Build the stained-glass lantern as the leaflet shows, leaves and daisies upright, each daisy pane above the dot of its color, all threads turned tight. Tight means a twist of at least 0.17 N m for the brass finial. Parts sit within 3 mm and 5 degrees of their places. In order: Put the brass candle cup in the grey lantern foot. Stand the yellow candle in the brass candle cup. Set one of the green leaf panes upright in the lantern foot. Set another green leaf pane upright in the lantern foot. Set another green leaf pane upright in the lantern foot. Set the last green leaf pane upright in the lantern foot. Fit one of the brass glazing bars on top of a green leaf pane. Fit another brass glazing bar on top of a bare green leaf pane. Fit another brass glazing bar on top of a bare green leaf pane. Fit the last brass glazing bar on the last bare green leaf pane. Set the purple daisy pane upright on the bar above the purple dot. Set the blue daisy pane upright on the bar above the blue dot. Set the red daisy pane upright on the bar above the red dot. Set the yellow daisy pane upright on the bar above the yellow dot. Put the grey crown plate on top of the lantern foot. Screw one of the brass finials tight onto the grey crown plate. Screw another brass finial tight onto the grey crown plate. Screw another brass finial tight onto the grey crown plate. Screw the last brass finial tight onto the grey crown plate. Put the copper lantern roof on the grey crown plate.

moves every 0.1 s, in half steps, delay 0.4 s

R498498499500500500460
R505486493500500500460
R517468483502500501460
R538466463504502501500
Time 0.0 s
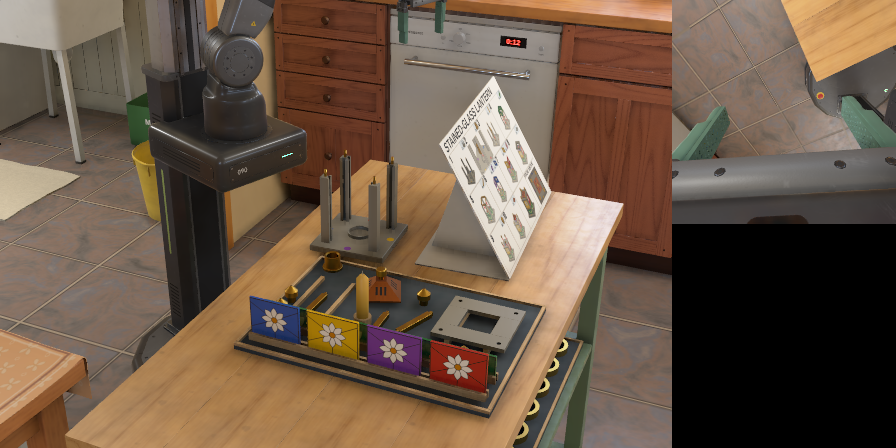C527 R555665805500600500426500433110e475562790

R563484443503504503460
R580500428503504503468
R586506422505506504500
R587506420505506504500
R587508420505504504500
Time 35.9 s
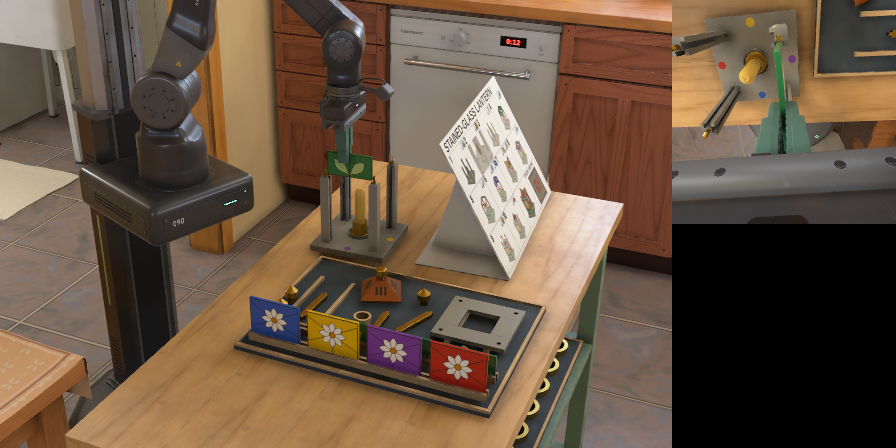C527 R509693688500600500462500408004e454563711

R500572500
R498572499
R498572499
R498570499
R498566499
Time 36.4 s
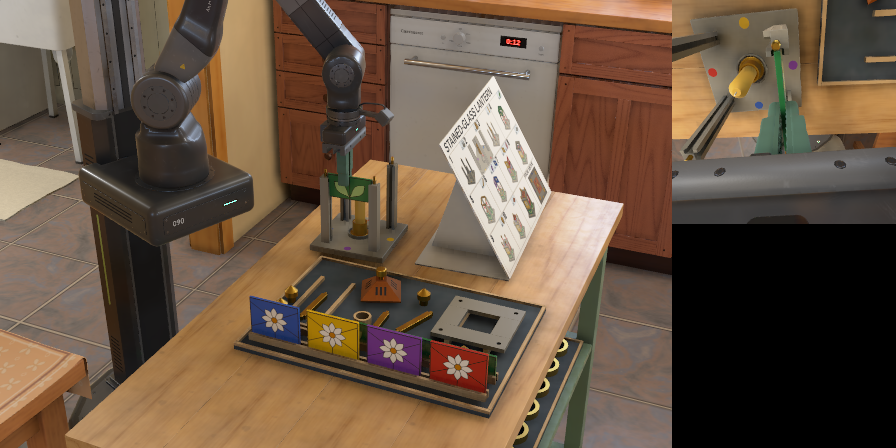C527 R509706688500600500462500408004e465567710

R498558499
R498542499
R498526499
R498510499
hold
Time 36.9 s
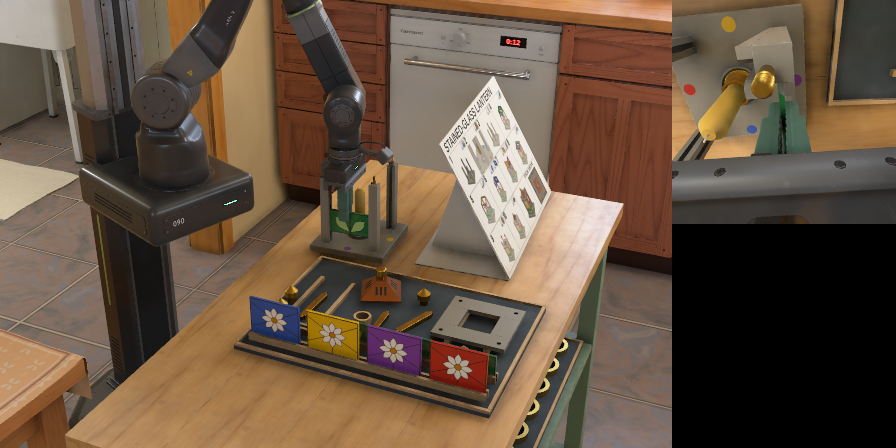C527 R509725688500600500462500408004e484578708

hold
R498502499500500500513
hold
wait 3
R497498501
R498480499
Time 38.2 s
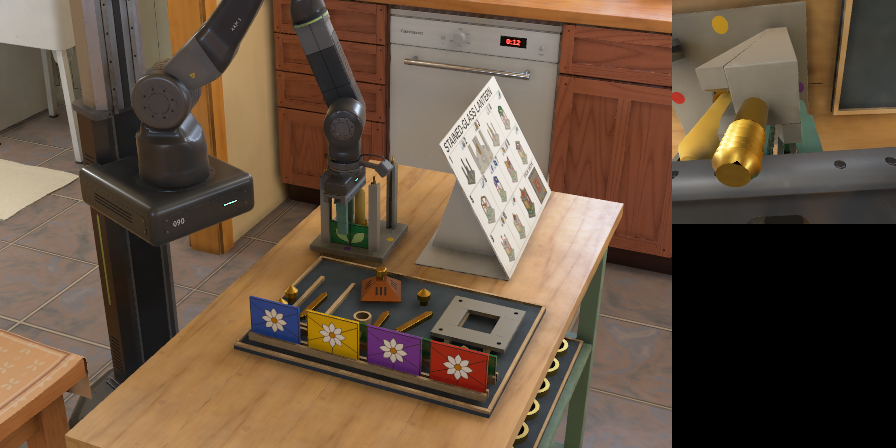C527 R509729688500600500462500408017e489582707

R496496378500502500500
R496502374
R496502374498502499500
R495502376
R495502376498502499500
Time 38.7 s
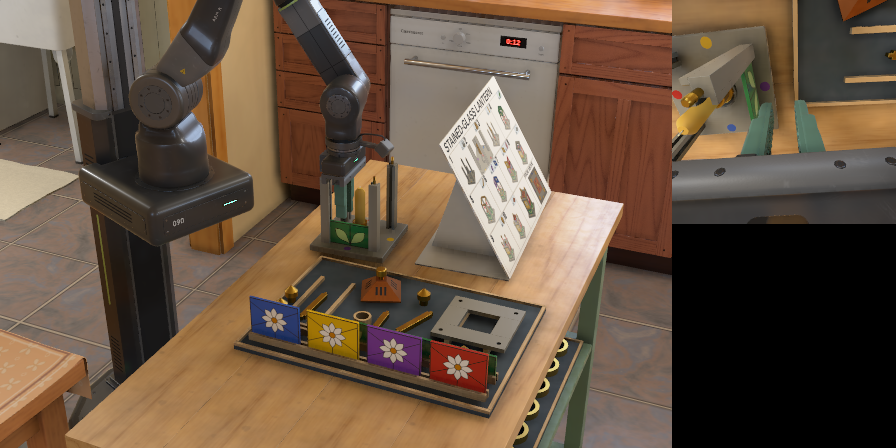C527 R509715673500600500461500408020e475574699

R495502376
R495502376499502502500
R497502376
R496504385498502499500
R496504402
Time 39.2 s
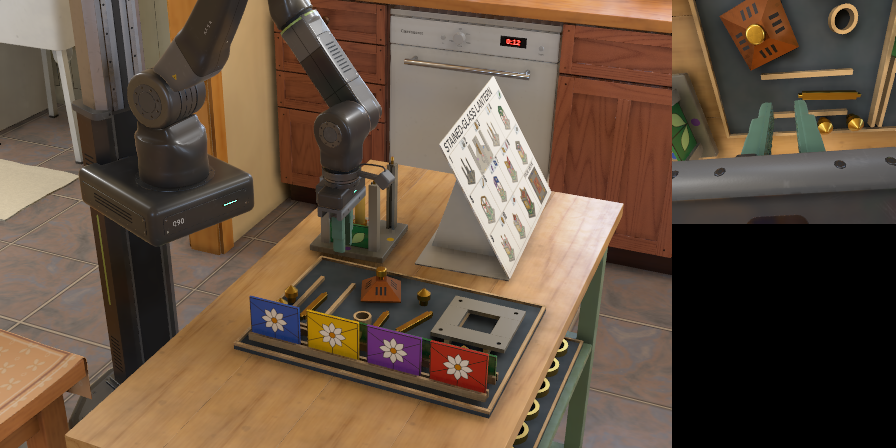C527 R508715639500600500459501409020e475580679

R497514430498502499500
R499530465
R500532489
hold
R499502502
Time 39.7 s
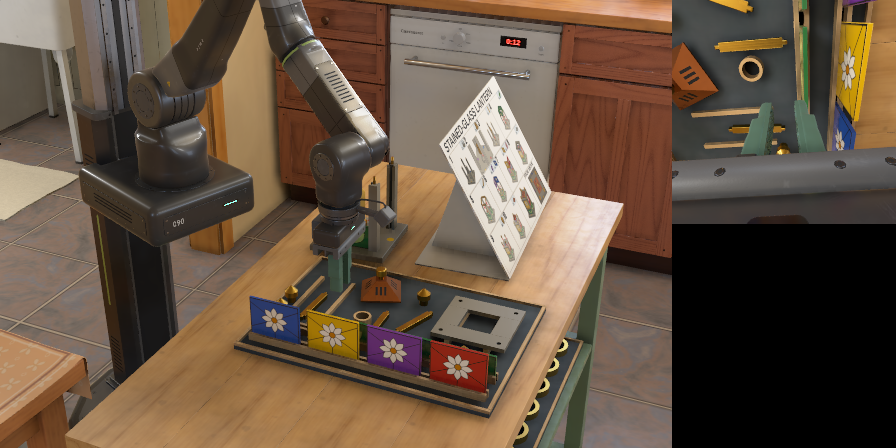C527 R506716607500600501458501409020e475589661

hold
hold
R499518502
R497536501
R497540501
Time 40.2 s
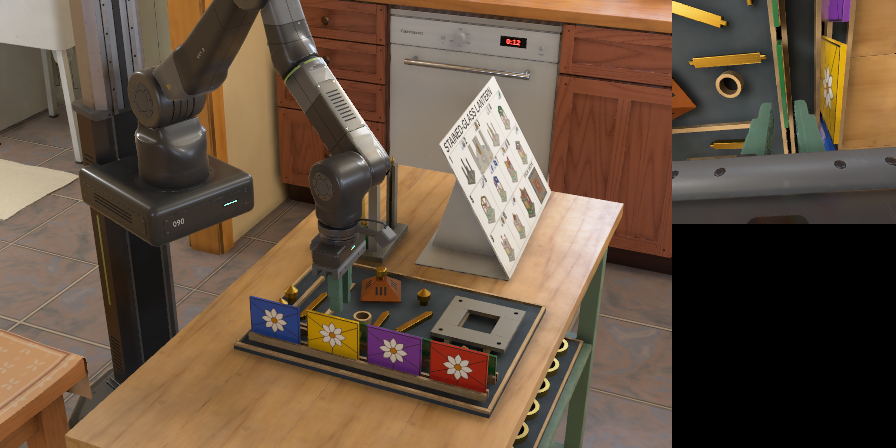C527 R506722602500600500457500410020e476594657

R497530501
R499524502
R499522502500500500480
hold
hold
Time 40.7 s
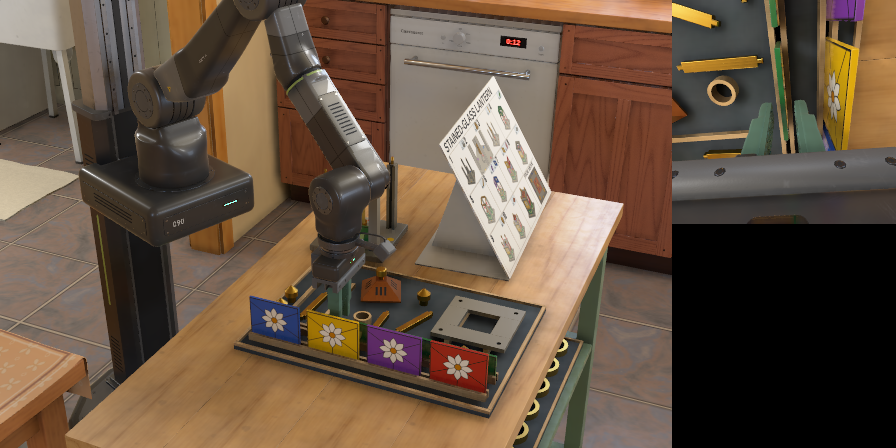C527 R506729602500600500457500410020e478598655

R499498502
hold
hold
R497496501
R497474501
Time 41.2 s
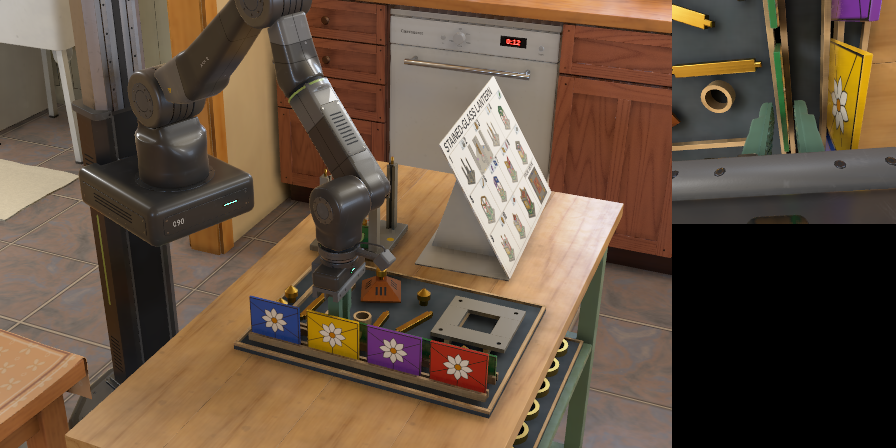C527 R506732602500600500457500410008e480600653

R499450502
R502436507
R502438518
R503440546
R507442576
R511444599500498500500
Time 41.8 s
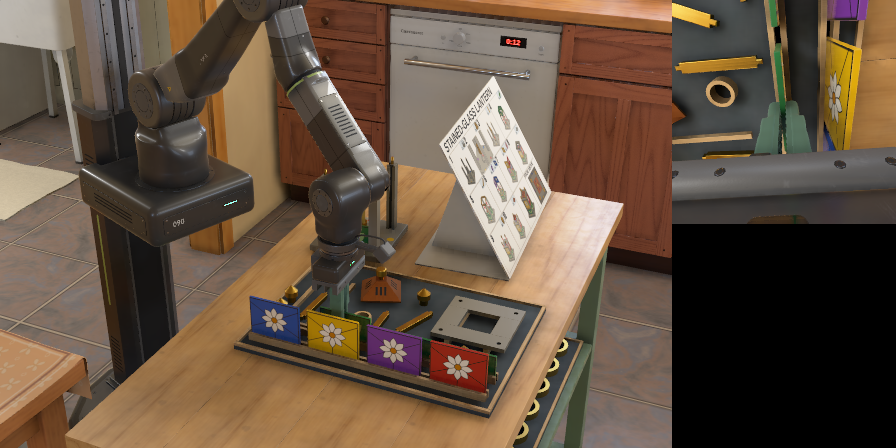C527 R506727602500600500457500410004e478597655

R511446609
R511446614
R510444616
R510446616502498501500
R510448616
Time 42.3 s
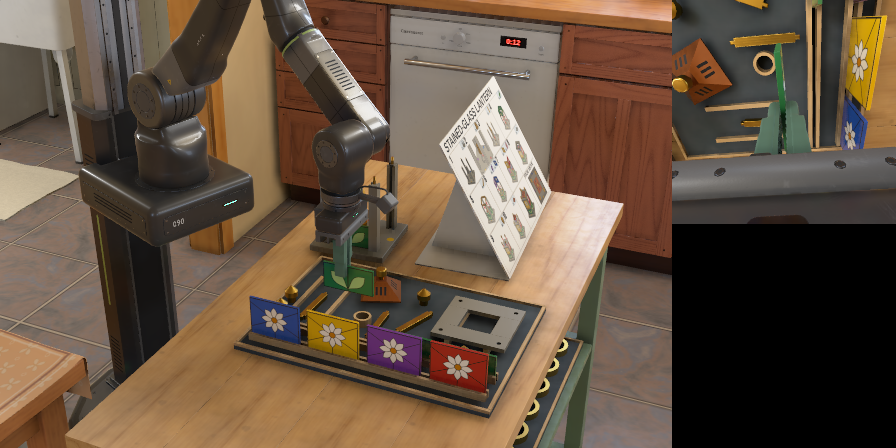C527 R508711617500600500458500409004e474584669

R510450616500498500500
R510450616
R512454618503498499500
R512458618503498499500
R513464621
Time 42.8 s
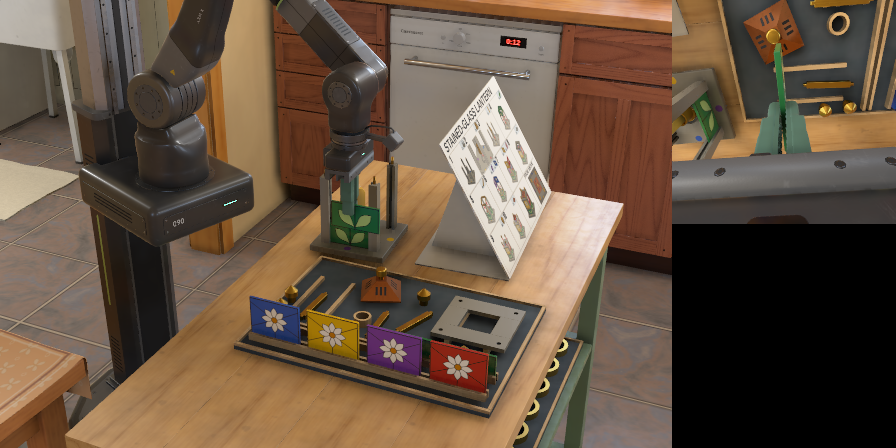C527 R512697648500600500459500409004e466570691

R512470623502498501500
R514480624
R513486621502498501500
R511492608
R509500587501498498500
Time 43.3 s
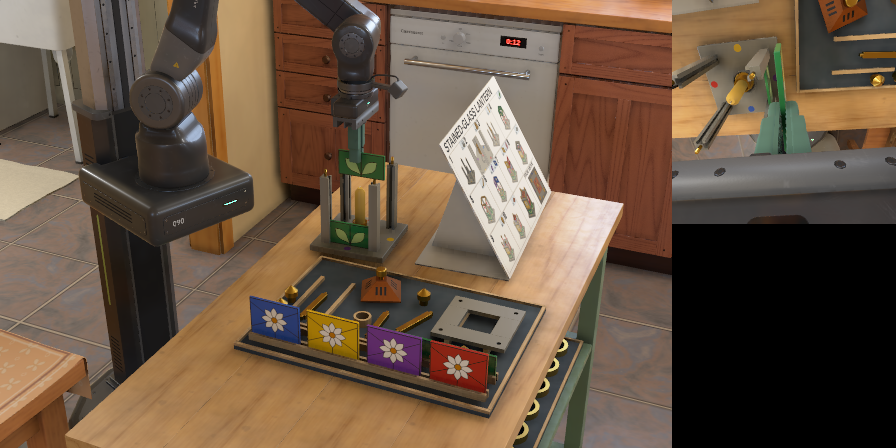C527 R515686680500600499460499408004e455563709

R507518554
R504532523
R500524504
R500508500
hold
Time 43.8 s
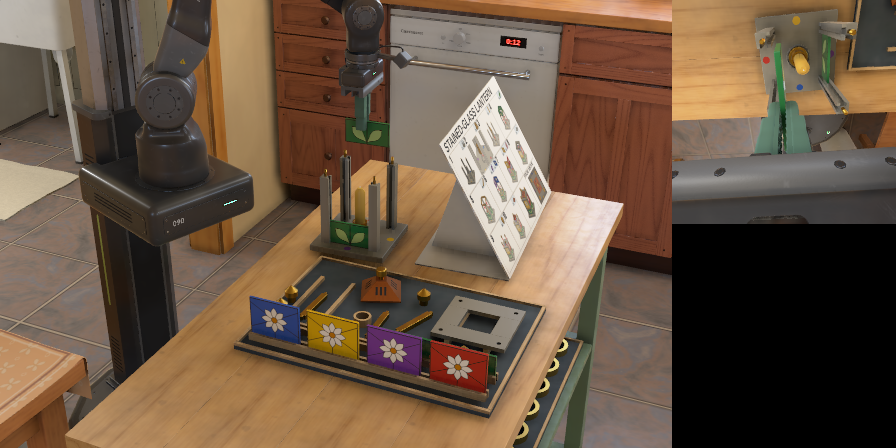C527 R519683711500600499462499408004e452562720

hold
hold
hold
hold
hold
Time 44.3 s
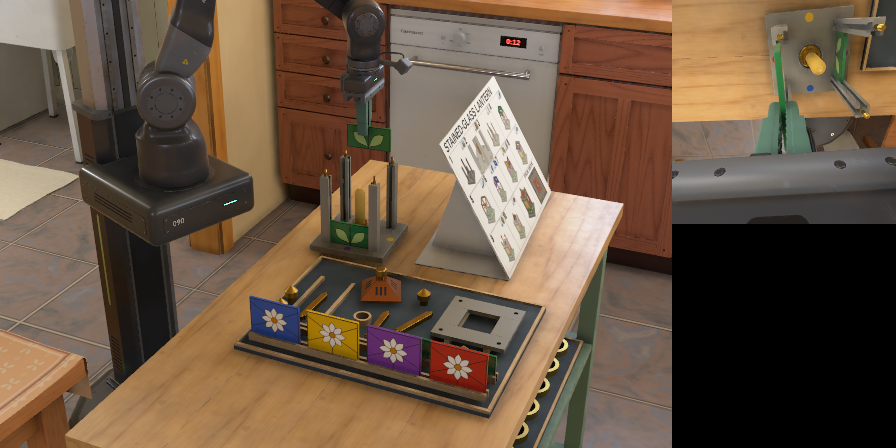C527 R519687712500600500462500408004e454563720

hold
R498514499
R497528497
R499530497
R498526499
R498528499
R498534499
R498550499
R498564499
R498572499
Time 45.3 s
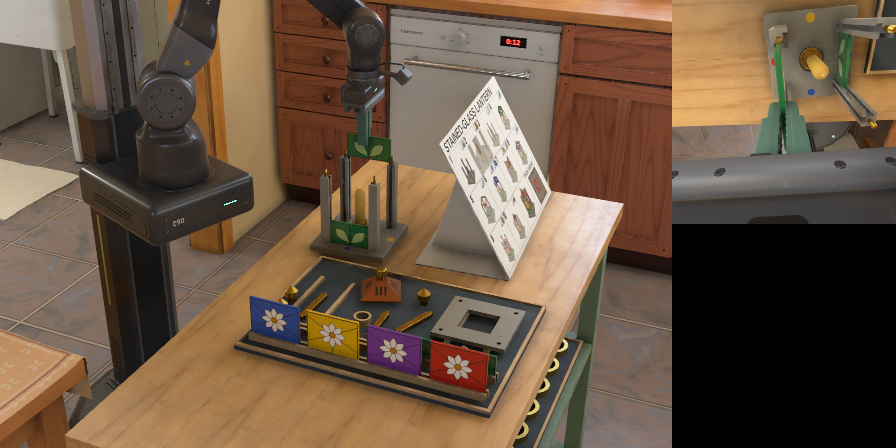C527 R519693712500600500462500408004e459565721

R498572499
R498572499
R498570499
R499566497
R499558497
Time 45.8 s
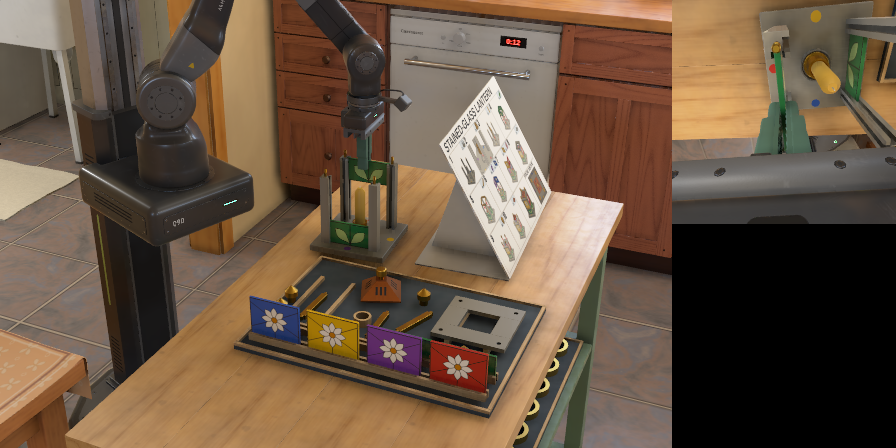C527 R519710712500600500462500408004e475573723

R498542499
R498526499
R498510499
R498502499
hold
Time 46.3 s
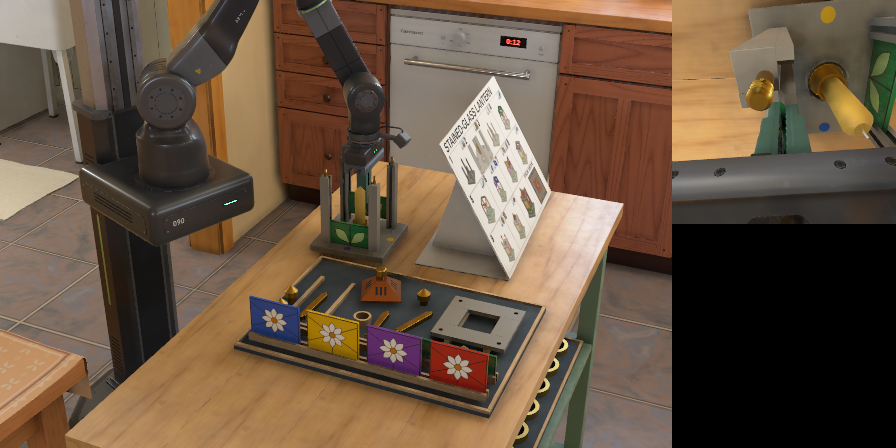C527 R519727712500600500462500408004e488582724

hold
R498502499500500500513
hold
hold
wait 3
R498480499
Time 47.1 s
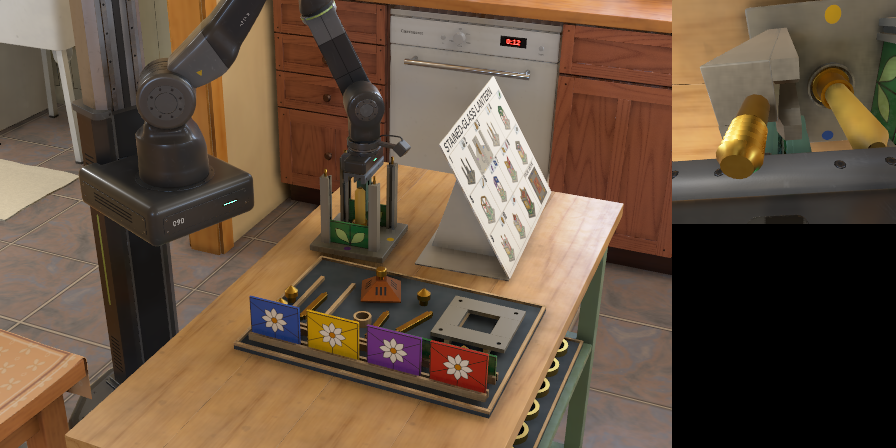C527 R519730712500600500462500408004e491584725

R498448499
R497420497
R496402494
R494398478500502500503
R488406454
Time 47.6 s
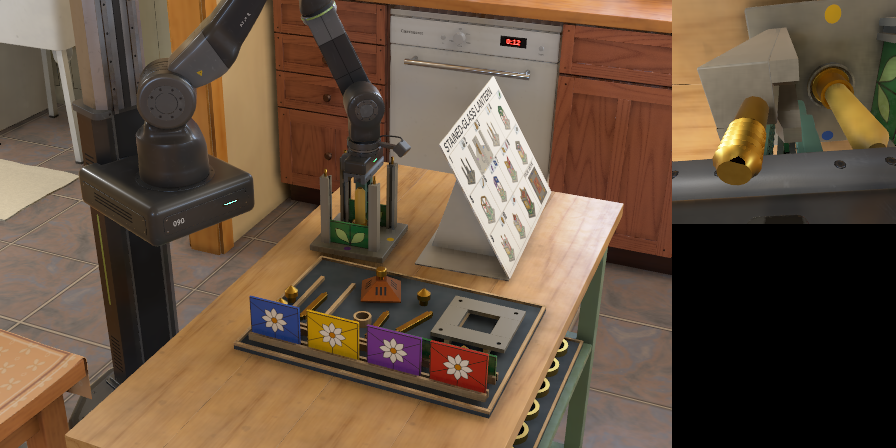C527 R519729712500600500462500408017e490584725

R482430431
R479460412
R478486414
R482500431
R488508433
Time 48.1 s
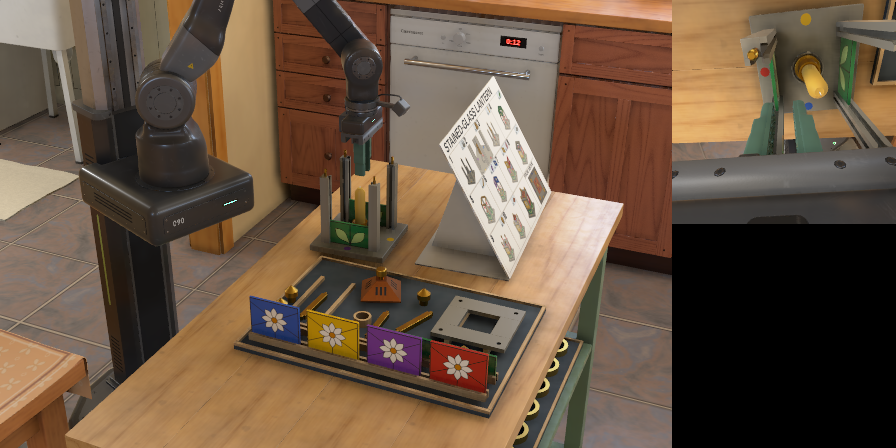C527 R518705707500600500461500408020e469569719

R490512417500502500500
R491516396
R498518385
R506518380497502501500
R513518380
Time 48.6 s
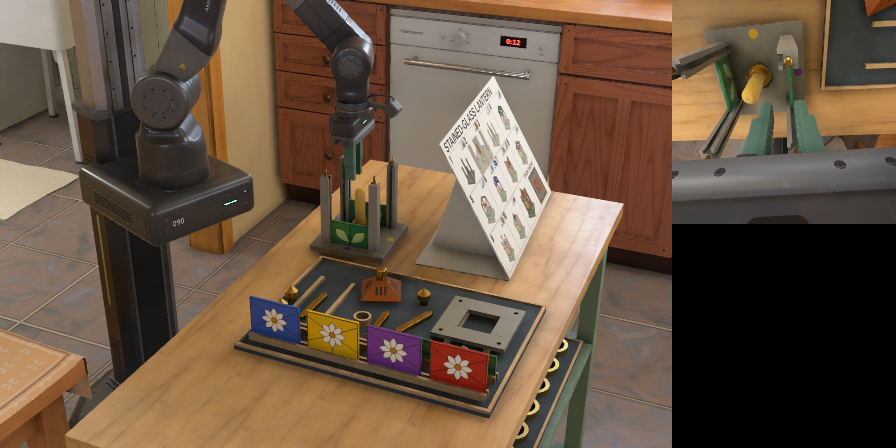C527 R513701684500600500461500408020e465567707

R519520381
R525520381498502499500
R529518382
R530516385
R532518386
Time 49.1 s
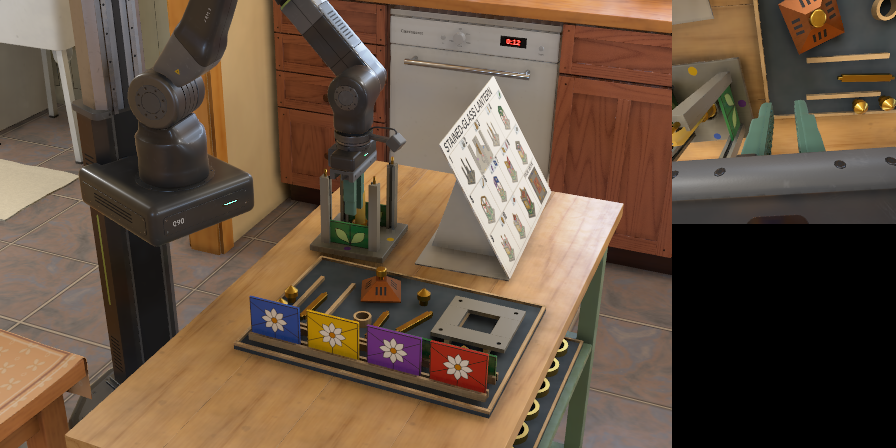C527 R514705656500600500459500409020e471573693

R532518386498502499500
R535518385
R535516385500502500500
R531518394
R525518409
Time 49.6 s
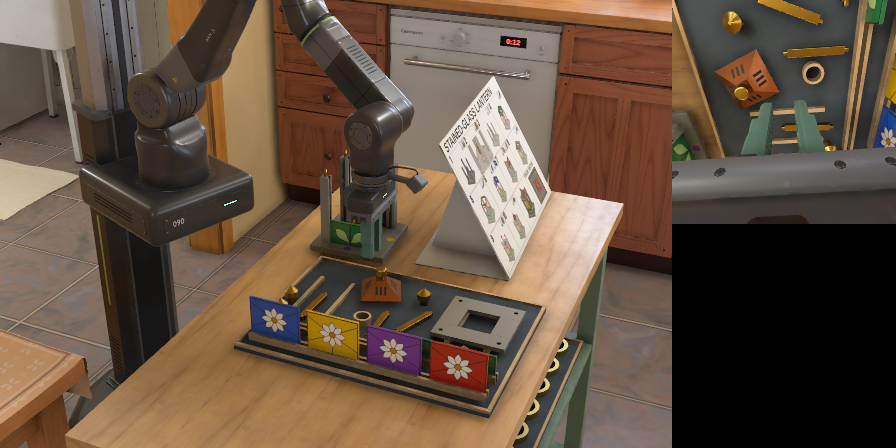C527 R521711624500600500459500409020e480585674

R519524436
R509534467498502499500
R504530491
R501514498
hold
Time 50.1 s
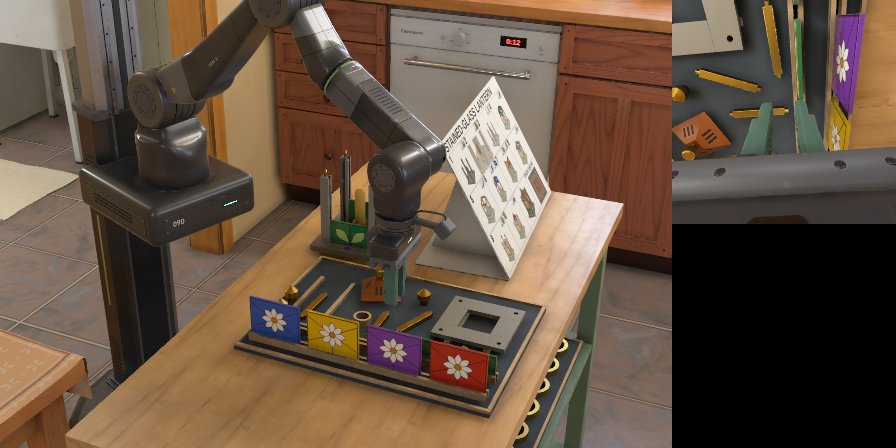C527 R530716595499600501457500410020e486603656

hold
hold
R499518504
R499538504
R497542501
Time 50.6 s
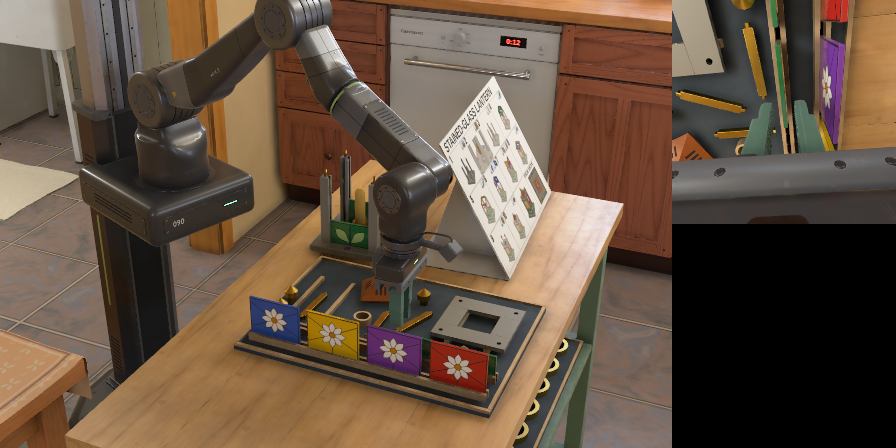C527 R531722590499600500457500410020e488609653

R498530499
R497524501
R499520502499498497480
R499510502
R497502501500500500500
hold
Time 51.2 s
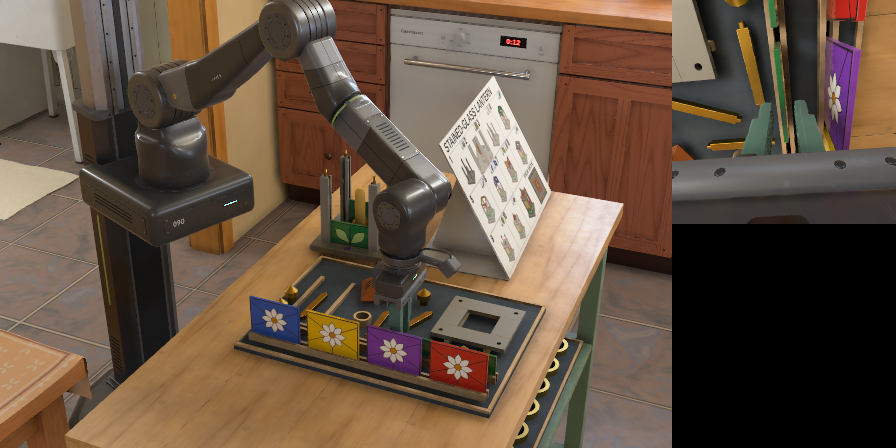C527 R531729590499600500457500410020e490614651

hold
hold
R499494502
R499474502
R499452502
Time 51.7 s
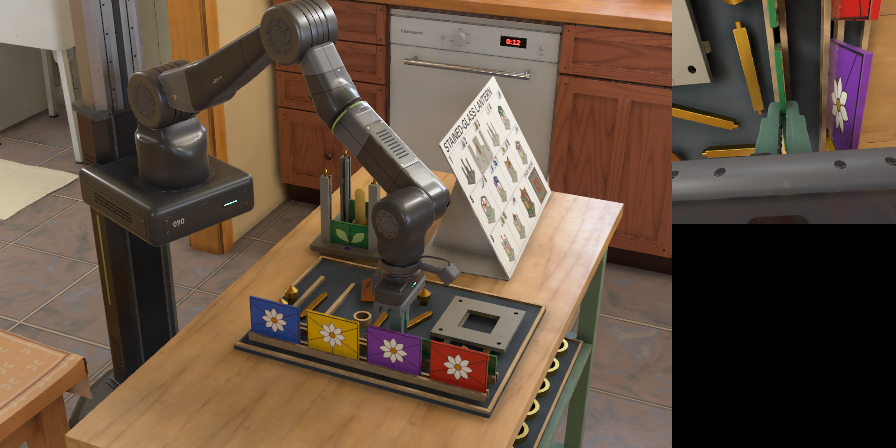C527 R531732591500600500457500410004e490615650

R498438506500502500500
R495440517500506500500
R490446543500516500500
R483454571500526500500
R478458594500534500500
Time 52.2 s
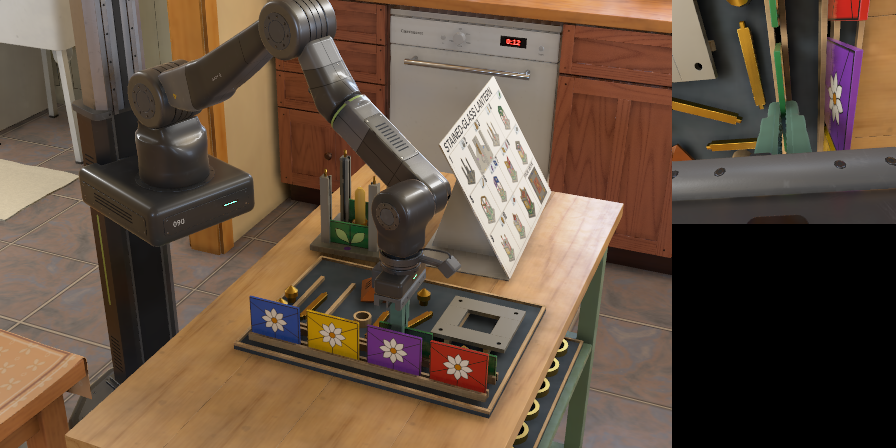C527 R531727591500600500457500410004e489612652

R475462608500540500500
R473462614502544501500
R472462616502544501500
R472462616500542500500
R472462616500542500500
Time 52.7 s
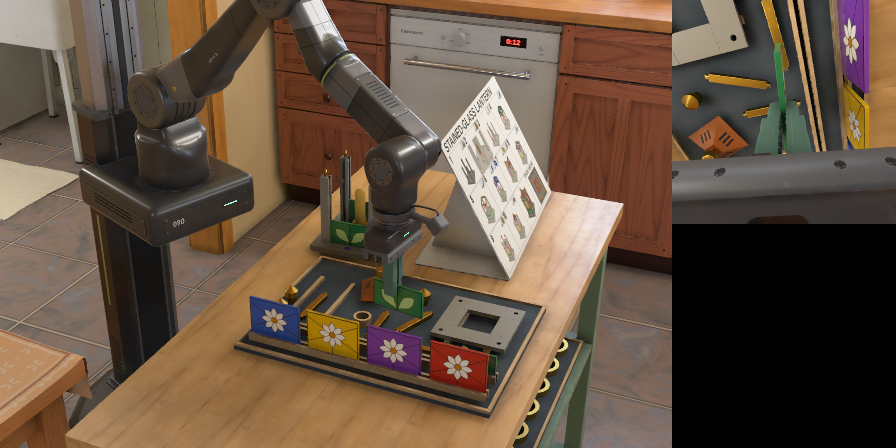C527 R528714605500600500441500419004e484597662

R473462614502544501500
R473464614502544501500
R473464614502542501500
R473462614501542498500
R473462614501544498500
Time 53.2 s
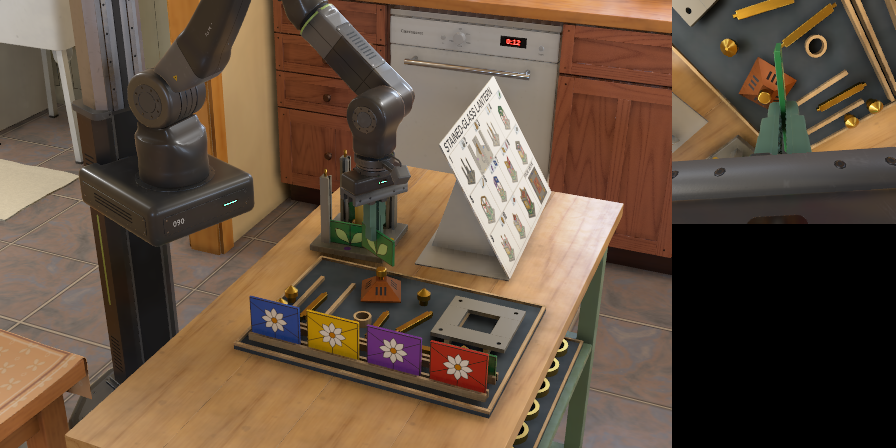C527 R521704636500600499414500448004e476579682

R472462616502544501500
R472462616502544501500
R473462614502544501500
R473462612502542501500
R475466606502540501500
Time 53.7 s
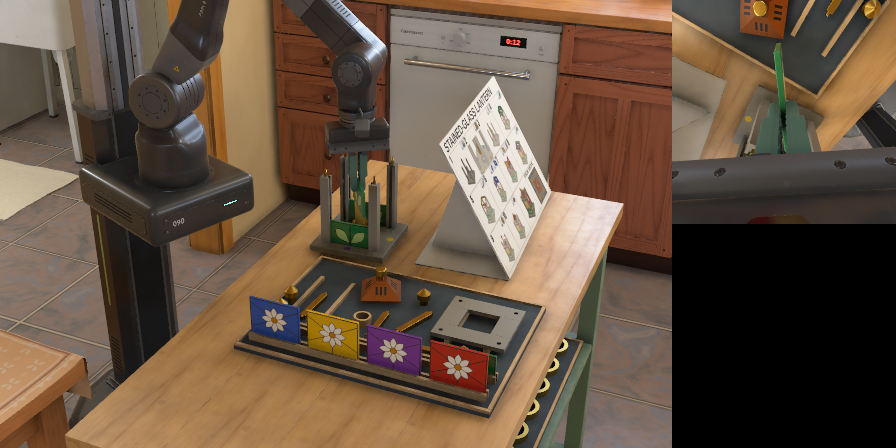C527 R514694669500600499400500491004e459565705

R479474591500534500500
R484486569500526500500
R491508539503516499500
R498526516
R501522503502502501500
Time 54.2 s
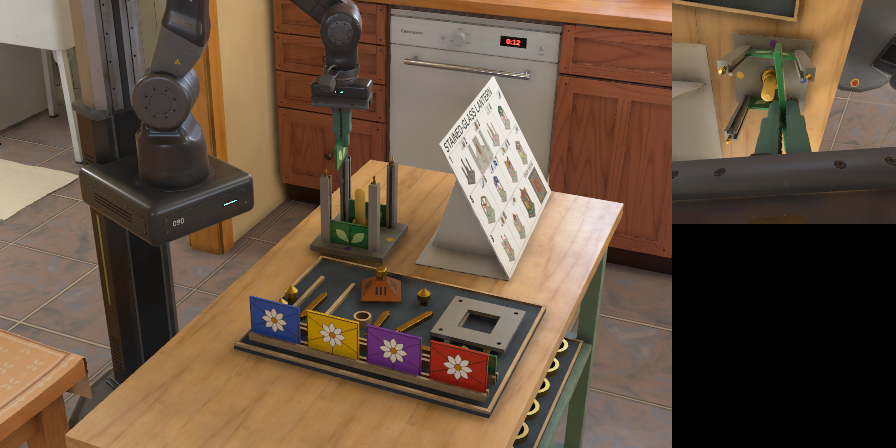C527 R508685697500600500403500526004e446560715

R500508500
hold
hold
hold
hold
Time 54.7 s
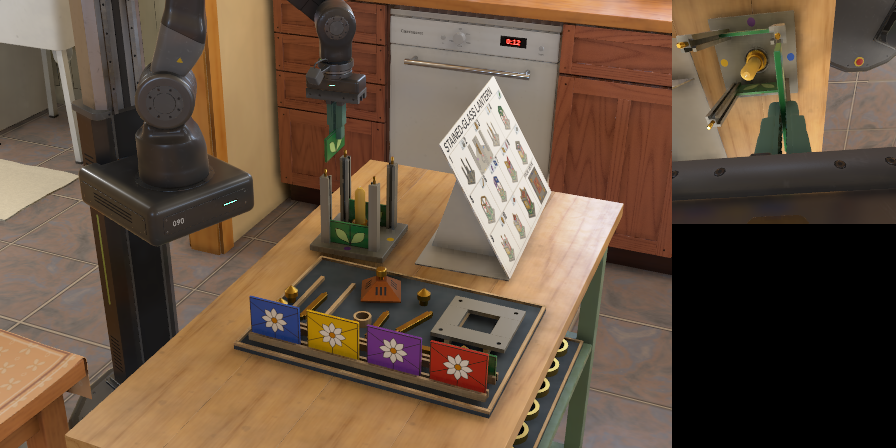C527 R506687707500600500408500538004e444560718

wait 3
R499514497
R499528497
R499532497
R498528499
R498528499
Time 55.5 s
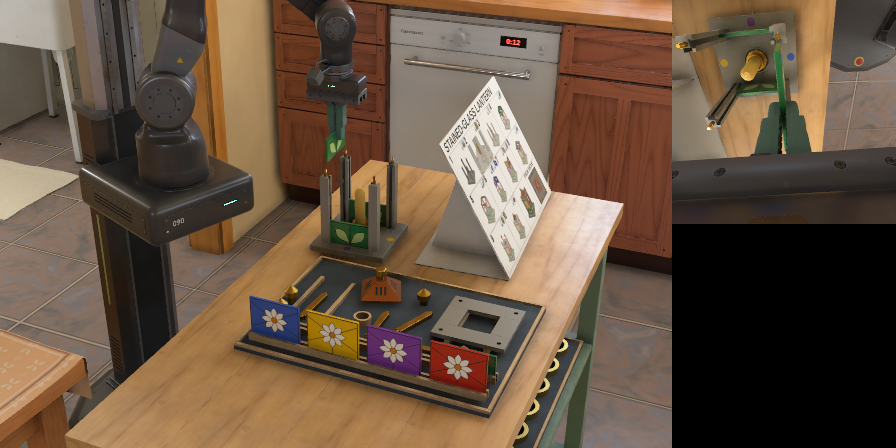C527 R506687707500600500408500538004e445560718

R498534499
R500548500
R500564500
R498572499
R498572499
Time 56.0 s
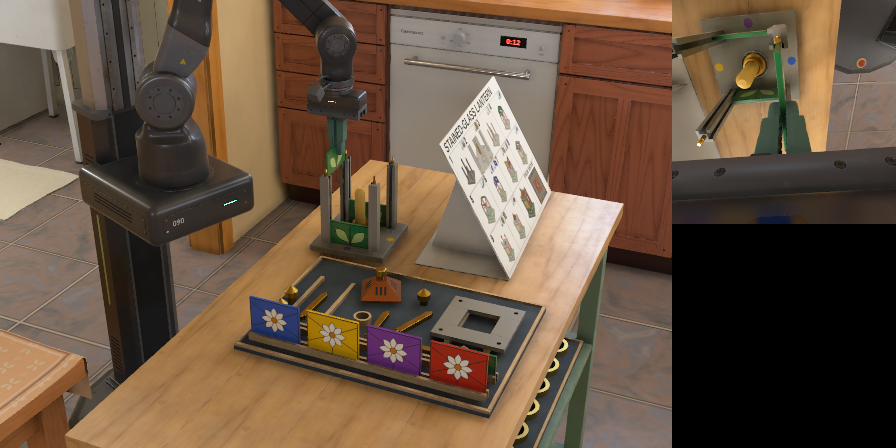C527 R506696707500600500408500538004e452562718

R498572499
R498572499498500499500
R498566499
R498558499
R498542499
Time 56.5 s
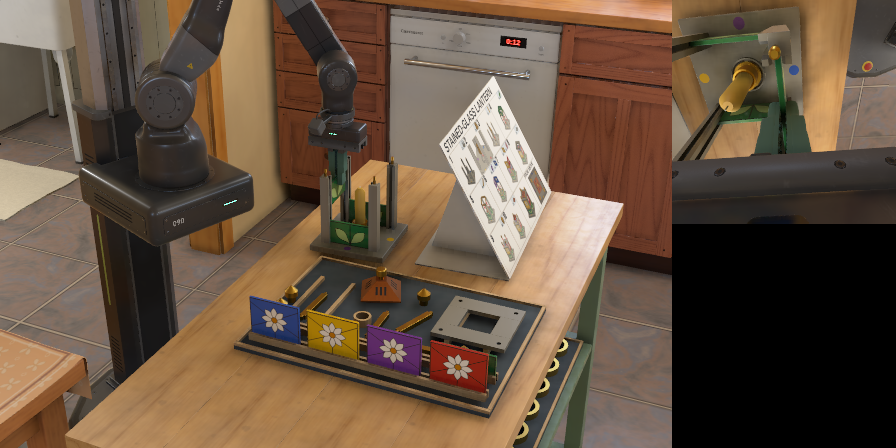C527 R506714707500600500408500538004e470569720

R498526499
R498510499
hold
hold
hold
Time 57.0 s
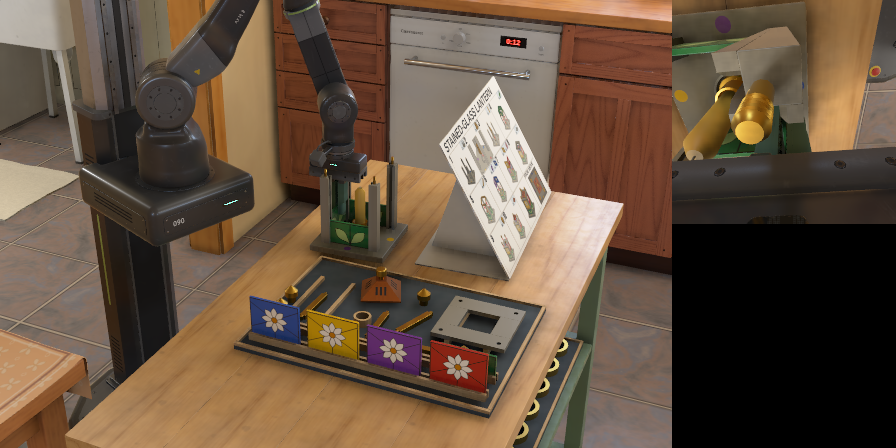C527 R506730707500600500408500538004e487581722

R498502499500500500513
hold
hold
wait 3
R498492499
R498464499
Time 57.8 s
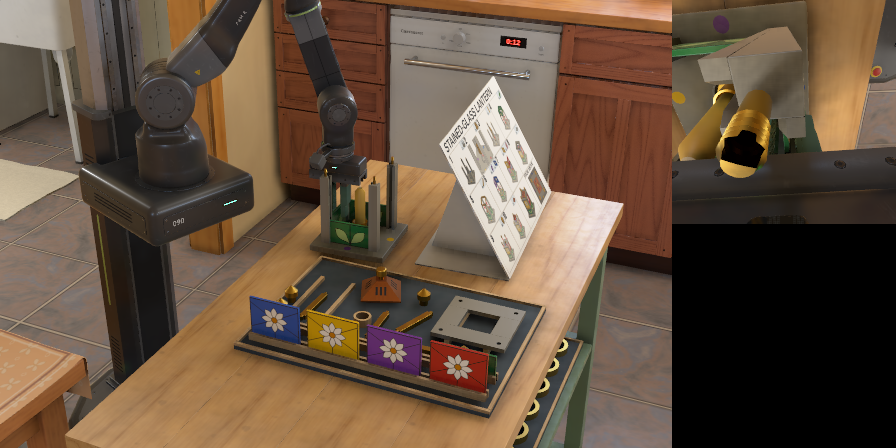C527 R506731707500600500408500538017e489582722

R499432497
R500406496
R503396488500496500503
R510396469500488500500
R517406451500482500500
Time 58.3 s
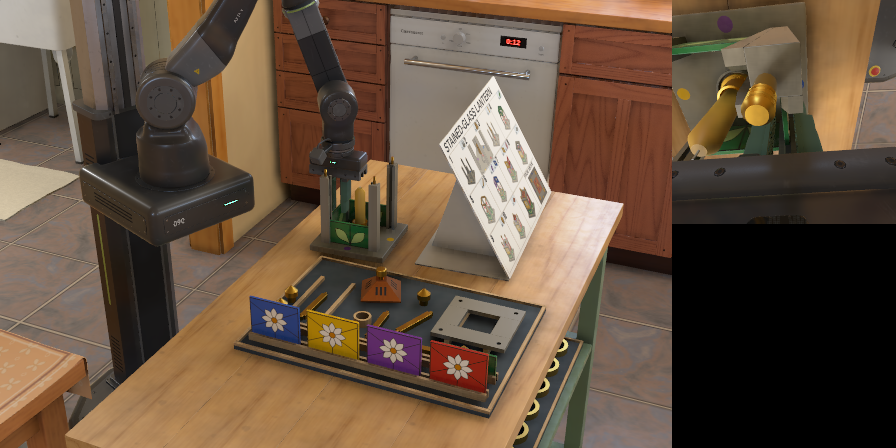C527 R506723706500600500408500538017e481577721

R528426429500476500500
R533448416500472500500
R531470422499474502500
R526486433499478502500
R528494427500476500500
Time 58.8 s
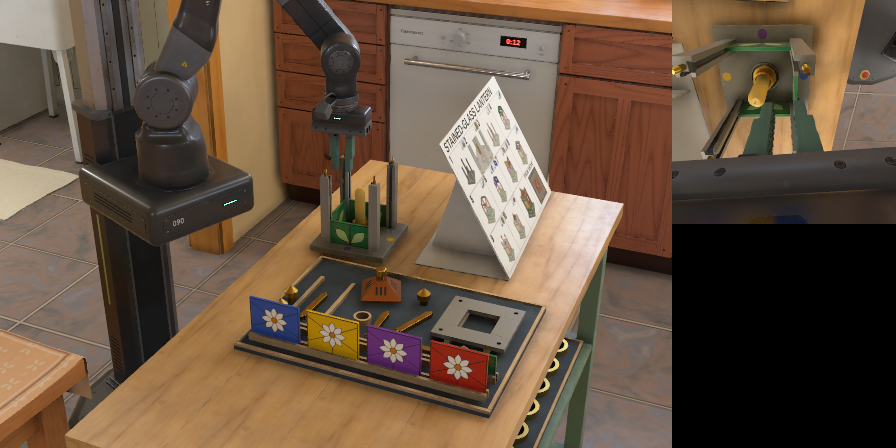C527 R509700699500600500404500529020e461565716

R534496412500470500500
R540500398500464500500
R544504388498462499500
R545508385498460499500
R545510385498460499500
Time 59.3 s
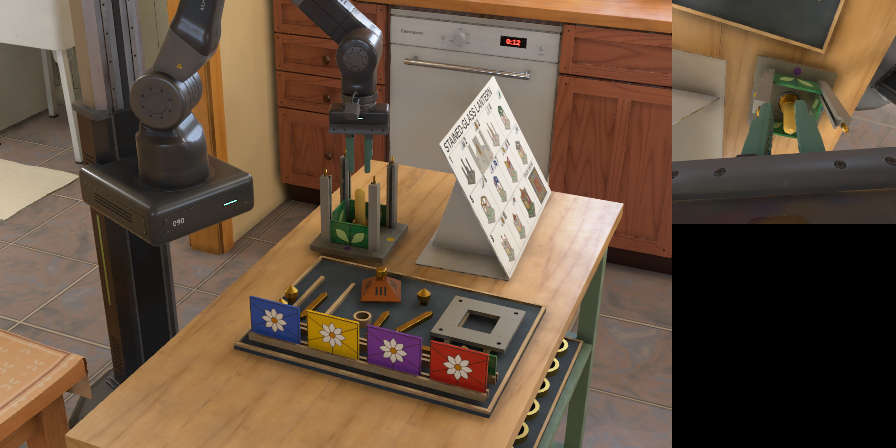C527 R517694677500600500400500505020e461566707

R545514386498460499500
R544516388500460500500
R544518388500462500500
R545522386499462497500
R544522388499460497500
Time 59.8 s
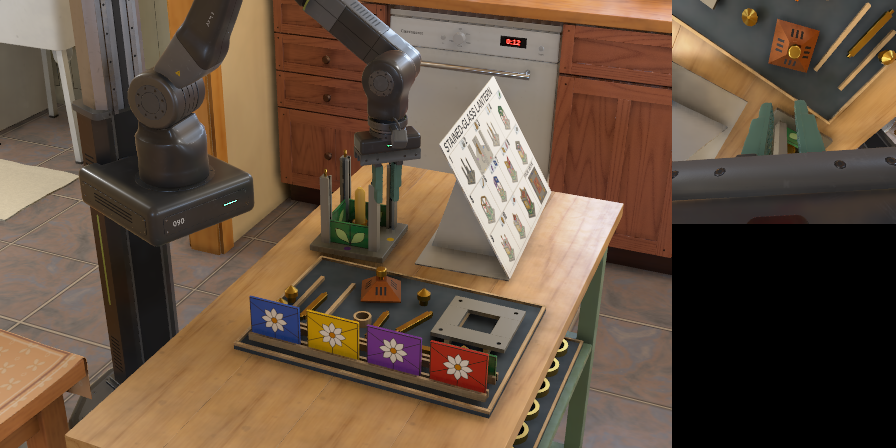C527 R529696647500600500405500469020e474574692

R544522388498460499500
R544524388498462499500
R544524388498462499500
R544524388498462499500
R542526392499462497500
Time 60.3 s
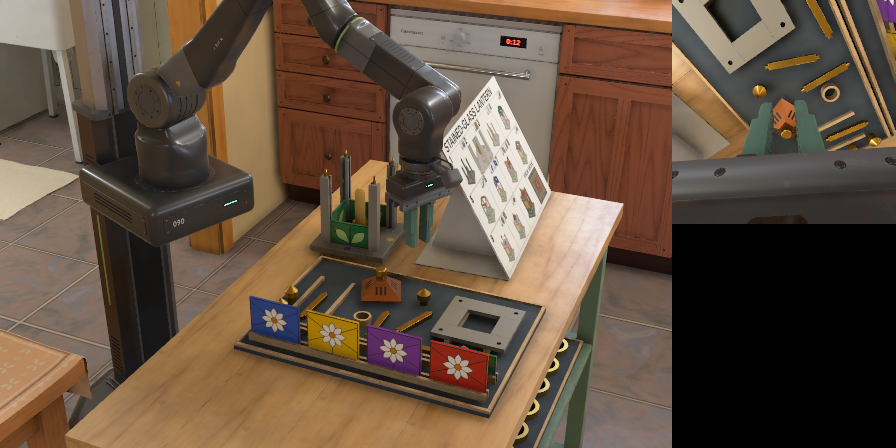C527 R541701616500600501422500437020e486590673

R536540409501468498500
R528556429500474500500
R518562460498484499500
R507554483
R501528498
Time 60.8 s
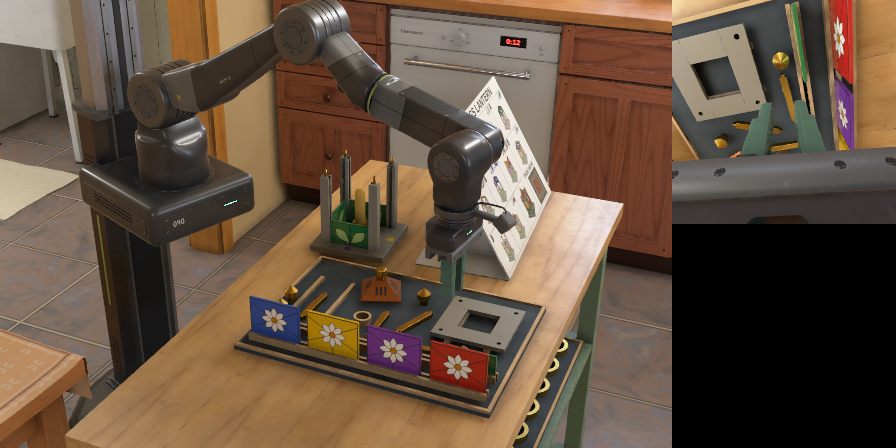C527 R553709586500600500449500414020e495617655

R499508502
hold
hold
hold
hold
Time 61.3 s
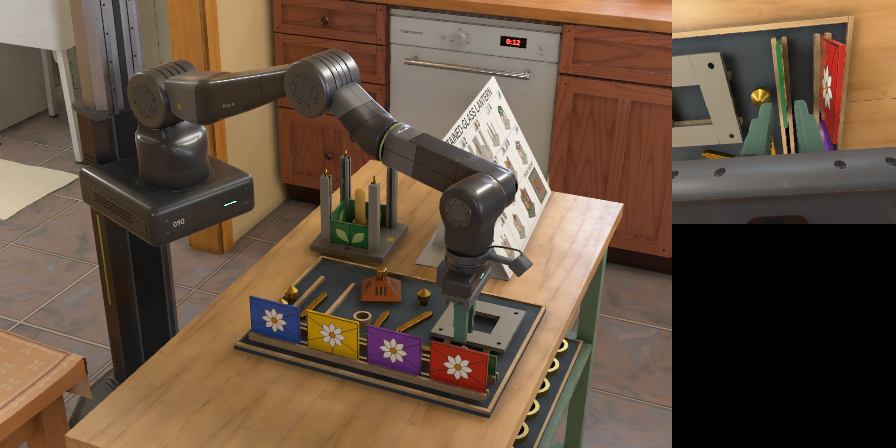C527 R556722579500600500457500410020e500637648

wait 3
R497520501
R497538501
R497542501
R497528501
R497524503
R497520501500500500480
R497512501
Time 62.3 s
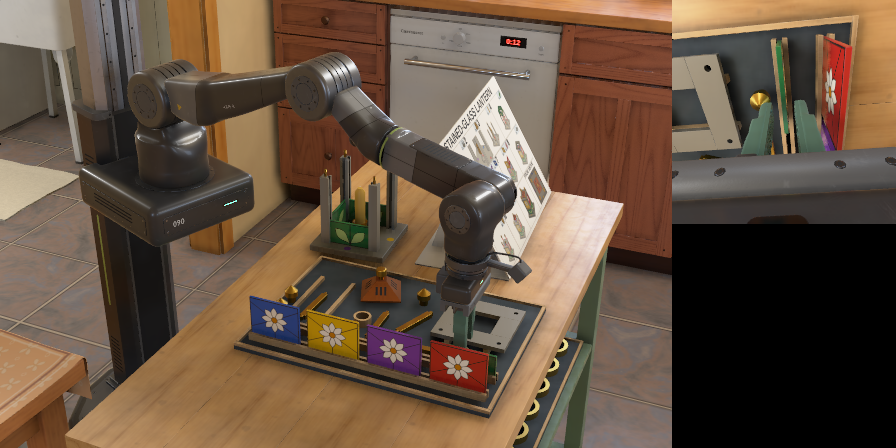C527 R556726579500600500457500410020e500640648

hold
hold
hold
R499498502
hold
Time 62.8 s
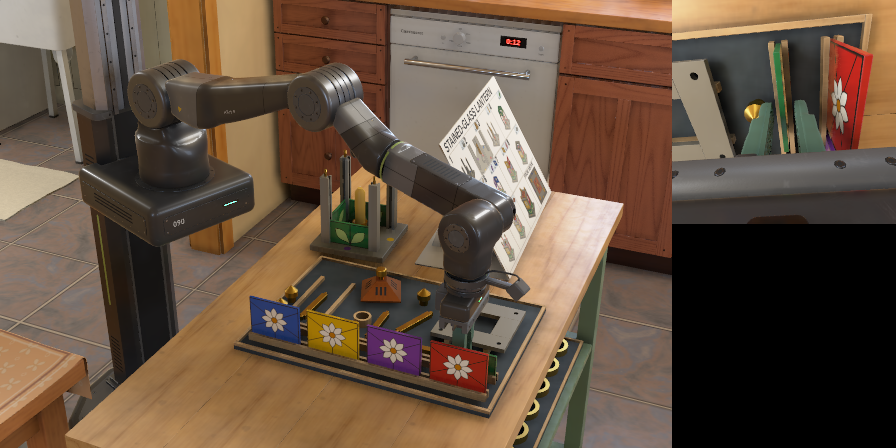C527 R556733579500600500457500410020e501643647

hold
R497494501
R497472501
R497448501
R499434504500502500500
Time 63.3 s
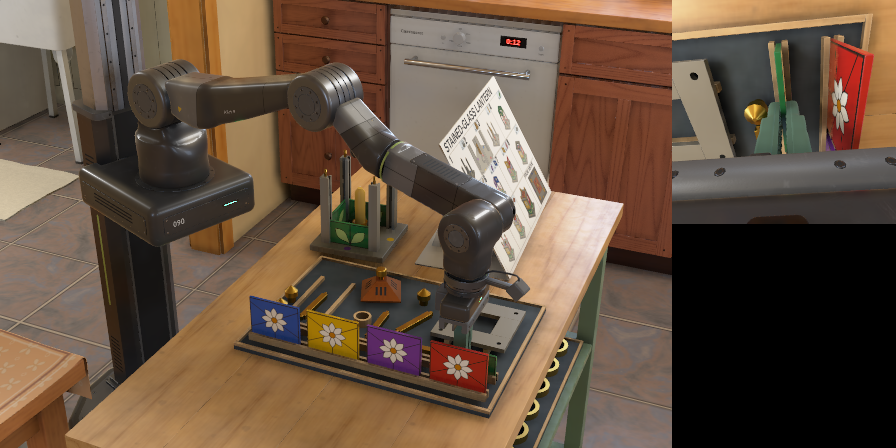C527 R556732579500600500457500410004e501643647

R496434509500504500500
R493436523500508500500
R489440539500514500500
R484446569500524500500
R477452596500534500500
